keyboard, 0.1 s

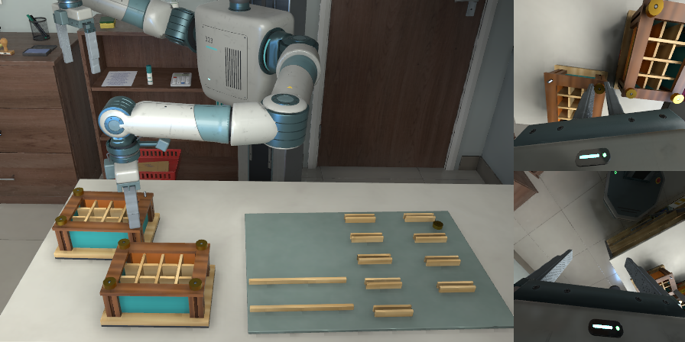R -510 491 1390, 0 100 0, 77 0 -63, 128. L -276 692 907, 0 100 0, 26 0 -97, 25. Base. Camera 801, 1 52 85, 100 -1 0

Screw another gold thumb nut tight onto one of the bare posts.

L> x25
